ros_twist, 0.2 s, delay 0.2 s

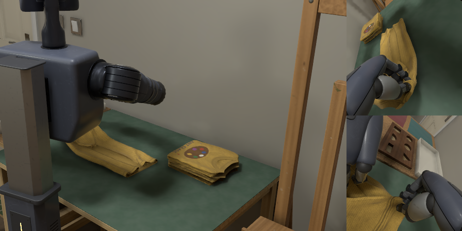R 504 212 88, 0 0 -100, 44 90 0, 0, tips 15 33 124, 21 49 125, 5 48 126, -12 47 122, -27 49 110. L 360 251 88, 0 1 -100, 10 100 1, 0, tips 17 -45 124, 23 -59 126, 5 -53 126, -12 -48 122, -28 -50 109. Base. Camera -1030 -872 858, 85 37 -38, 41 -91 3

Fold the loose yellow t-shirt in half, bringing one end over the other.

right_twist: {linear: {x: -0.012, y: -0.027, z: 0.083}, angular: {x: 0.00, y: 0.00, z: 0.00}}
right_gripper: {position: 0.000}
right_thumb: {thumb_x: 0.000, thumb_y: 0.000, thumb_z: 0.000}
right_index: {index_x: 0.000, index_y: 0.000, index_z: 0.000}
right_middle: {middle_x: 0.000, middle_y: 0.000, middle_z: 0.000}
right_ring: {ring_x: 0.000, ring_y: 0.000, ring_z: 0.000}
right_little: {little_x: 0.000, little_y: 0.000, little_z: 0.000}
left_twist: {linear: {x: -0.010, y: -0.032, z: 0.083}, angular: {x: 0.00, y: 0.00, z: 0.00}}
left_gripper: {position: 0.000}
left_thumb: {thumb_x: 0.000, thumb_y: 0.000, thumb_z: 0.000}
left_index: {index_x: 0.000, index_y: 0.000, index_z: 0.000}
left_middle: {middle_x: 0.000, middle_y: 0.000, middle_z: 0.000}
left_ring: {ring_x: 0.000, ring_y: 0.000, ring_z: 0.000}
left_little: {little_x: 0.000, little_y: 0.000, little_z: 0.000}
cmd_vel: {linear: {x: 0.000, y: 0.000}, angular: {z: 0.00}}
